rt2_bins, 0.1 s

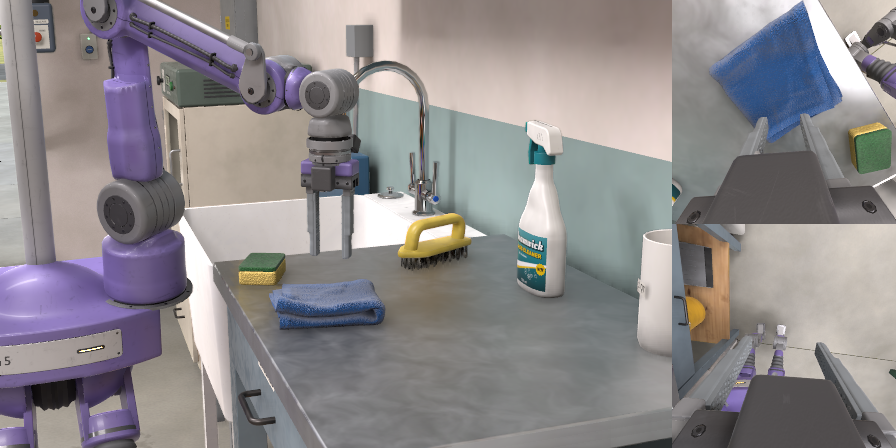R 393 -97 1108, 0 0 -100, 0 -100 0, 80. L 263 421 972, -2 -1 -100, -62 -78 2, 40. Camera 1512 -8 1324, -92 32 -23, 34 94 -2

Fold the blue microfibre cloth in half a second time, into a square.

0 128 128 128 128 128 128 0 124 123 126 128 130 154 127
